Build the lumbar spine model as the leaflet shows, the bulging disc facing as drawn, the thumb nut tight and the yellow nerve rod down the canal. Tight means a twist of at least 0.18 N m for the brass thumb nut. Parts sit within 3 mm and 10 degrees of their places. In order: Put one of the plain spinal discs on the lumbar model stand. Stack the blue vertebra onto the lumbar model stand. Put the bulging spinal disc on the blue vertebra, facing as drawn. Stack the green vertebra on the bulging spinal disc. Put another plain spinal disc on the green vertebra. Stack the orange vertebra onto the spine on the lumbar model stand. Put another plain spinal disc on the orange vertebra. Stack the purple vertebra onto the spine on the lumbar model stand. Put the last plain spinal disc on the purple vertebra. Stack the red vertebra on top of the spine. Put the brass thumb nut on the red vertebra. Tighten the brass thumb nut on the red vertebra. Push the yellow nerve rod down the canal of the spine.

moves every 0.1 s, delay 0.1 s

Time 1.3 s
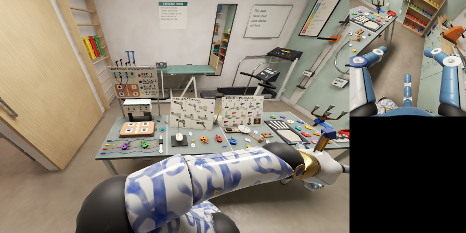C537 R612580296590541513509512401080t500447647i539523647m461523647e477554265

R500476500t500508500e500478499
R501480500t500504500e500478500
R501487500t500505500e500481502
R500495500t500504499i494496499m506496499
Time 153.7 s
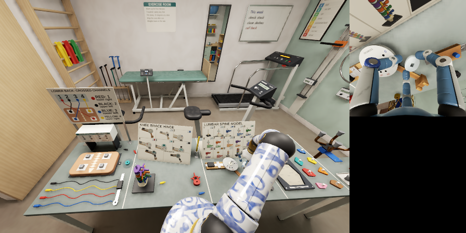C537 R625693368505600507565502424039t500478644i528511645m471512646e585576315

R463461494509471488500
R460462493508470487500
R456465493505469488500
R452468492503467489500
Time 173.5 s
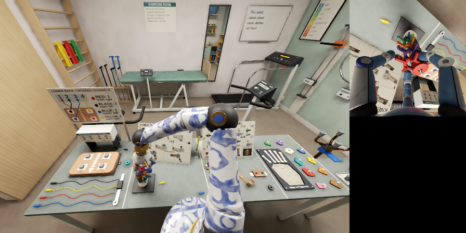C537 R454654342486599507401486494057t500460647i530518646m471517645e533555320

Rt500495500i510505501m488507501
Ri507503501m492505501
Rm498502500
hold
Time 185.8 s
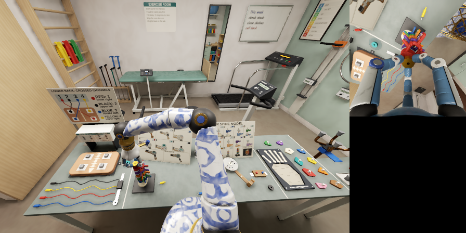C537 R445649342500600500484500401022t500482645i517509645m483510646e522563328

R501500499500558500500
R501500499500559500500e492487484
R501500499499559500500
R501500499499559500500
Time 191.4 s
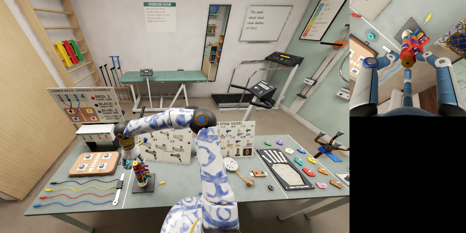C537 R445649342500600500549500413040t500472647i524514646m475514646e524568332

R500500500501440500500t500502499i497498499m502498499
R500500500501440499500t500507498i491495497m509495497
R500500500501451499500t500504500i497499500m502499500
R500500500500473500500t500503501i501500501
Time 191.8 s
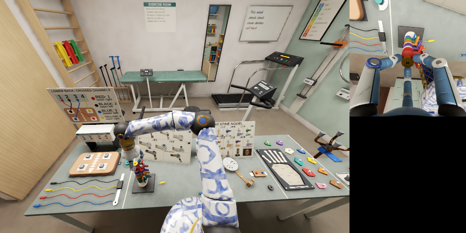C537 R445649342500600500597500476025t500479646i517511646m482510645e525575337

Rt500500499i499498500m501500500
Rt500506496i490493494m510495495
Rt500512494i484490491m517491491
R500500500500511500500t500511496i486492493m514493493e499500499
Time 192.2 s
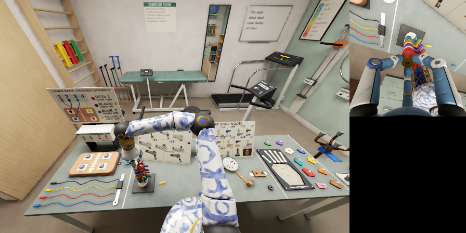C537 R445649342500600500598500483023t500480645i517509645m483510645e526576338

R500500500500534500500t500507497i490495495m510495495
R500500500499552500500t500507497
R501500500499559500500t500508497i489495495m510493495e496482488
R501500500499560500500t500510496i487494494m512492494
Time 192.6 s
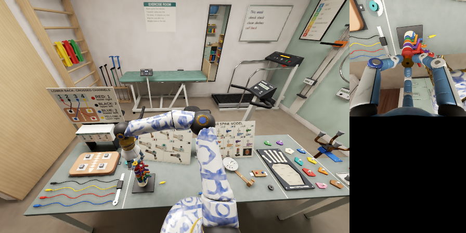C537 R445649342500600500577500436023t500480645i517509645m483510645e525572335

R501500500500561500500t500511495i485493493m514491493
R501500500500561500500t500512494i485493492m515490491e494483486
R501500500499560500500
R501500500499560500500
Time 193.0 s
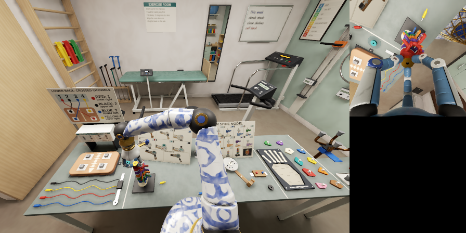C537 R445649342500600500489500401022t500481645i516510645m483510645e522563328

R501500500499561500500
R501500500500561500500
R501500500500560500500e492488484
R501500500499560500500
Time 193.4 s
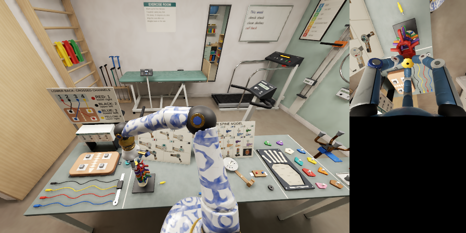C537 R445649342500600501417500444022t500481645i516510645m483510645e518556321

R501500500499560500500
R501501500500560500500
R501501500500560500500
R501500500499561500500e492492487
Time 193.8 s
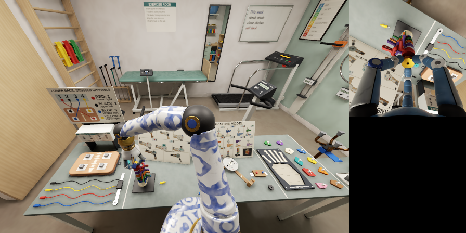C537 R445649341500600500404500527022t500482645i516510645m483510645e514552314

R501500500499561500500
R501501501500560500500
R501501501500560500500
R502500501500560500500
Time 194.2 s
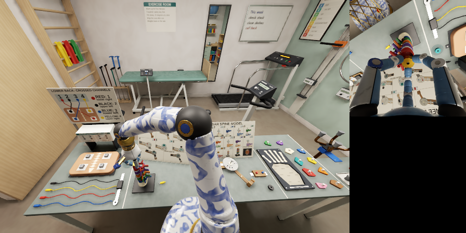C537 R445649341500600500449500586022t500481645i517510645m484510644e511550310

R502501501500560500500
R501501501500560500500e494497491
R501500501500561500500t500511495i483495493
R501501501499561500500
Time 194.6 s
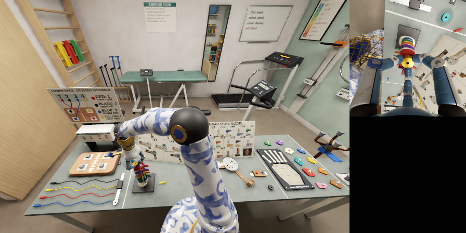C537 R445649341500600500544500590022t500480645i517509645m484510644e507548304

R502501501500560500500
R502501501500560500500
R502501501500560500500
R502501501500560500500t500507497i492497497m509495496
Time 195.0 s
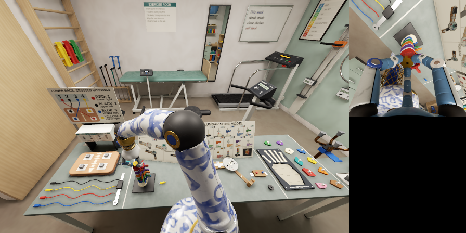C537 R445649342500600500597500525022t500480645i515509645m483509644e504547300

R501501501499560500500t500501500i500499500m501500500
R501501501499549500500t500499500i502500500m500501500
R501501501500527499500t500499500i502501500
Rt500498499i502502500m500500499
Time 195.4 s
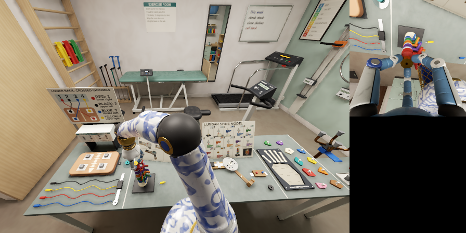C537 R445649342500600500591500459027t500478646i517509645m480511645e501547297

Rt500498499i503502500m499500499
Rt500496500i504502500m498501499
R500500500500496500500t500498500m498501500
R500500500500476500500e506500506
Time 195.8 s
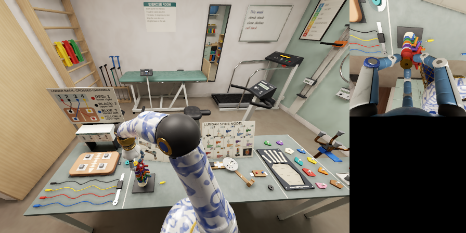C537 R445649342500600500592500460033t500474645i520511645m479512644e501547297

R500500499500453500500t500499501i503502501
R501500500500442500500t500498501i503502501m498501501
R500500499500440500500t500498501i503502501m498502502
R500500499501440500500t500498501m497502502
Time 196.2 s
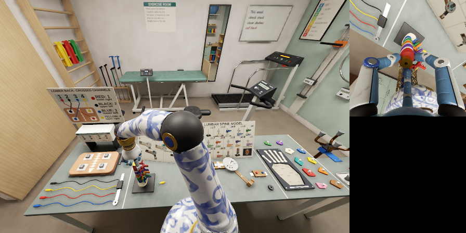C537 R445649342500600500594500534038t500473646i523513646m477513645e504547300

R500500500501440500500
R500500500500440500500i501501500
R500500500500440500500e509504513
R500499500500440500500
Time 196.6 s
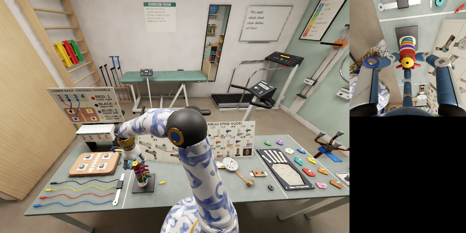C537 R445649341500600500535500594041t500472647i525514646m475514647e507548304

R500499500500440500500
R500500500500440499500
R500500500501440499500
R500500500500440500500e510506515
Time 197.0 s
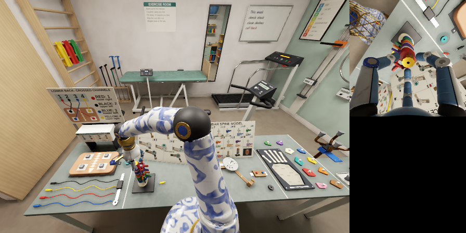C537 R445649342500600500451500587041t500472647i525514646m475514647e510549309

R500500499500440500500
R500500500500440500500
R500500499500440500500
R500500500500440500500e510510517
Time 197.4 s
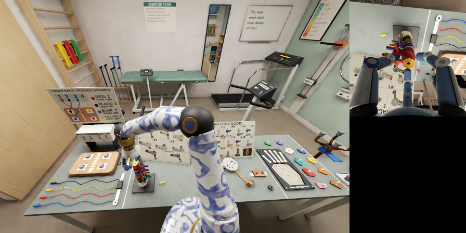C537 R445649341500600500402500519041t500472647i525514646m475514647e515552315

R500500500501440500500
R500500500501440500500
R500500499501440499500
R500500500501440499500e509515518
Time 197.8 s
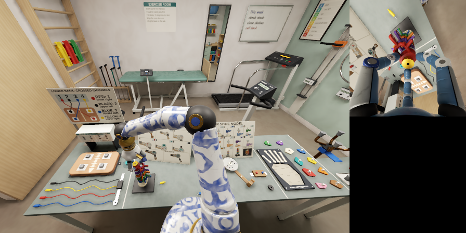C537 R445649341500600500422500437041t500472647i525514646m475514647e518557321

R500500500500440500500
R500499500500440500500
R500499500501440500500
R499500500501440500500
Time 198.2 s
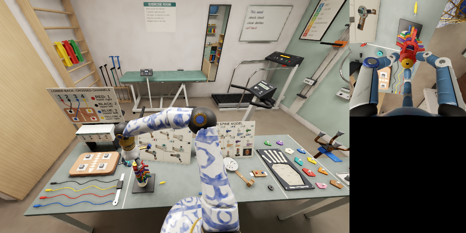C537 R445649342500600500497500400041t500472647i525514646m475514647e522563328

R500500500501440500500t500503500i498499500m503499500e507520517
R500500500501440500500t500505500i493496500m505498500
R500500500501440500500t500505500i491495500
R500499499501440499500t500505500i496498500m505497500
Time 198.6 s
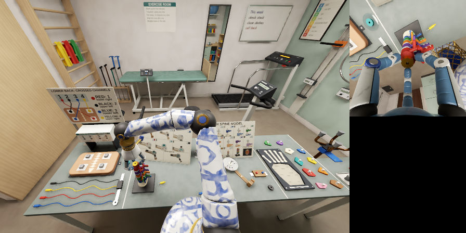C537 R445649342500600500575500433032t500476647i520511646m479512647e525571335

R500499499501444499500t500505500i496498500m504497500
R500500500500464500500t500501499i499499499m502499499e502513508
R500500500500486500500t500506497i491494496m507496496
Rt500511494i485491492m513492492
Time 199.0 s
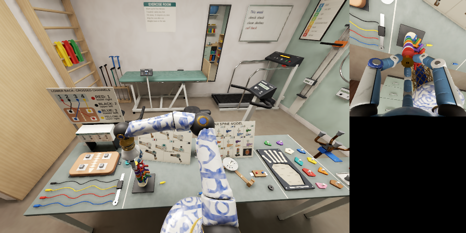C537 R445649342500600500598500481026t500478646i517511646m482510646e526575337

R500500499500500500500t500510496i488492494m511494494
R500499500500504500500m510494495
R500499500500524500500
R500500499499546500500
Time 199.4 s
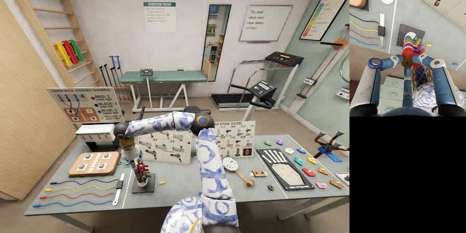C537 R445649342500600500595500468023t500480646i516510646m483510645e525574337

R500500499499558501500i488493494m510493495e498484489
R501500499499560500500t500511495i485492492m512492494
R501500500499560500500t500512495i483491491m513491493
R500500500499560500500t500513494m514491492e494482486
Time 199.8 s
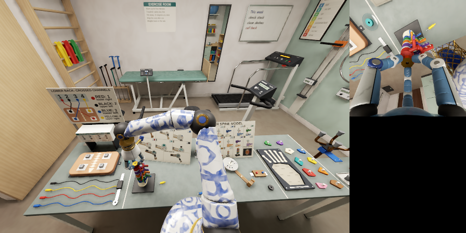C537 R445649341500600500539500408023t500480646i516509645m483510645e524567331

R501500499500560500500
R501500500500561500500i484491491
R500500500499560500500e493486485
R501500500499560500500
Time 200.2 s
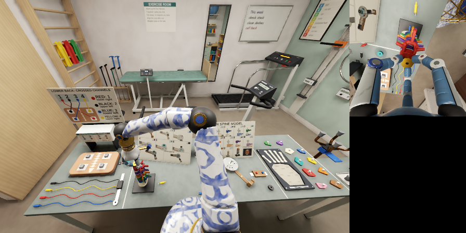C537 R445649342500600500455500411022t500480646i515509645m483510645e521560325

R501500500499560500500
R501500500500560500500
R501500500500560500500e492489486
R501501500499561500500m515489492
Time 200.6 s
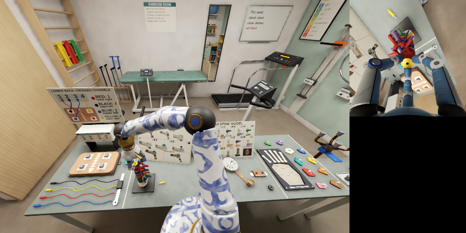C537 R445649341500600500403500477022t500481645i515510645m483510645e517555318

R501501501499560500500
R501500501500560500500
R502501501500560500500
R502501500500560500500
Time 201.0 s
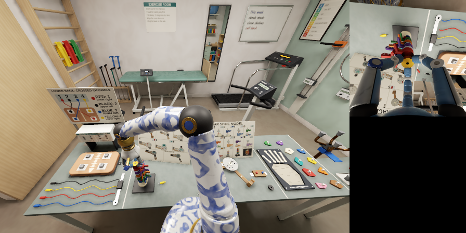C537 R445649341500600500419500559022t500481645i516510646m483510645e512551312

R502500500500560500500
R502501501500560500500e493496490
R502501501499560501500i483490490m514489492
R502501501499560501500
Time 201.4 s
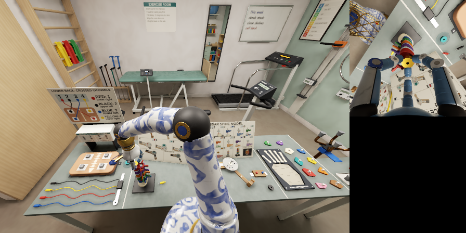C537 R445649342500600500493500600022t500480645i516509646m484510645e509549307

R502501500500560500500
R502501500500560499500
R502501500499560500500
R502501501499560500500
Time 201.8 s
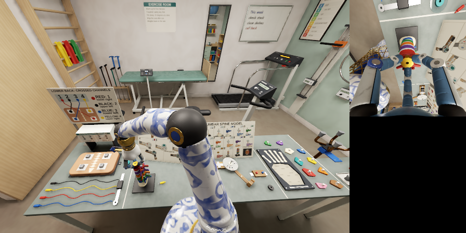C537 R445649341500600500572500570022t500480646i516509645m484509645e505547302

R502501501500560500500
R501501500500560499500t500510496i487494494m510493495e494499492
R501501500500560500500t500504498i496498498m504498498
R501501501500556500500t500499500i501500500m500501500
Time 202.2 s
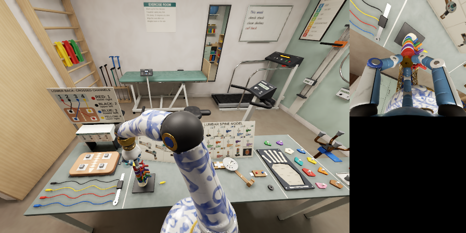C537 R445649341500600500600500491023t500479646i515509645m483509645e503547298

R501501501500536500500t500499500i502500500m500501500
R501501501500514500500t500498500i502501500m500501500
Rt500498500i503502500m499500500
R500500500t500495500i506504501m496502500
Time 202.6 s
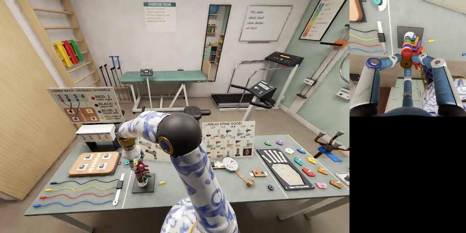C537 R445649342500600500591500459028t500476646i518509645m481511646e502546297

Rt500495500i506504501m494503500
R500500500500485499500i505504501m494503500
R500500499500462499500m497502501
R500500499500445500500
